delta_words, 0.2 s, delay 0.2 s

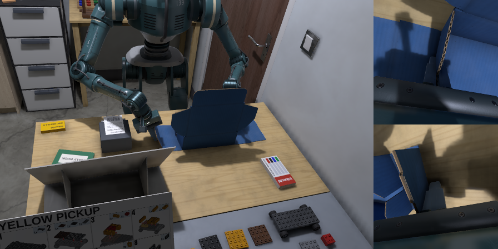R -27 908 935, 39 92 3, -88 38 -27, 0. L 306 908 1014, 11 90 -41, -97 0 -26, 3. Base. Camera 926, 8 66 75, 99 -12 0

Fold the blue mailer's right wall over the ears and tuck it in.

R right 24 up 24 away 3 tipright 7 open 1 L right 1 down 17 away 3 tipaway 1 close 2 B500500500
